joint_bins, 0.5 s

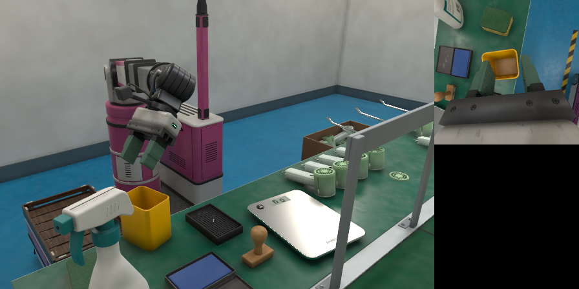R joints -72 99 125 208 -36 -71 -122, 334 863 923, 67 23 -70, 31 -95 -2, 45. Camera 630 1483 1230, -58 -72 -38, -78 63 0

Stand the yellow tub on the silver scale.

133 125 128 128 137 121 125 122
